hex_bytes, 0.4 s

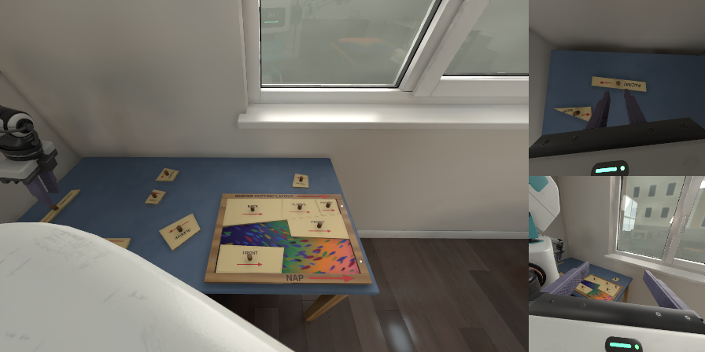R 435 64 -89, -47 13 87, 88 8 46, 128. L -668 453 356, -35 93 -7, -20 0 98, 32. Base. Head 26 46. Camera 533, 0 72 70, 100 0 0

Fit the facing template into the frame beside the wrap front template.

80080080080080080000091D8509508B981062BBF1800800800800800
